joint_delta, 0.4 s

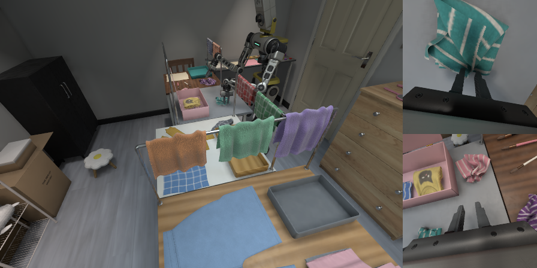R joints 20 -1 -9 109 -3 -94 9, 522 -173 960, 57 0 -82, -1 -100 -1, 26. L joints 24 17 -40 91 28 -99 -57, 411 124 801, 0 0 -100, -100 9 0, 23. Torso joints 485. Base. Camera 883 1452 1583, -12 -76 -64, -98 21 -6

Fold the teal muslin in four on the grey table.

L495503500508500499502494 B500500500
